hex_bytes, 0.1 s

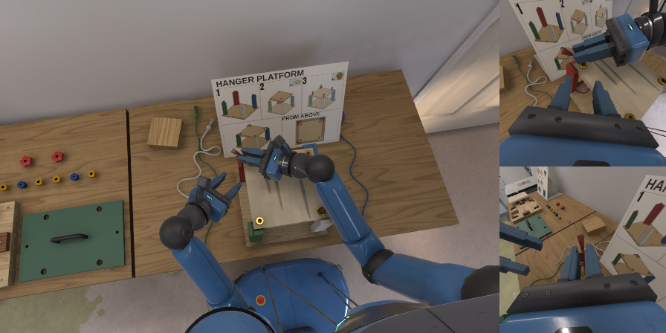R -20 865 338, -85 41 32, 35 0 94, 14. L -61 850 253, 48 56 68, 82 0 -57, 40. Base. Camera 1940, -1 94 33, 100 1 0

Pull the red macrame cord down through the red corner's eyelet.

7E07F580B800800800E24800800800800800800922800800800
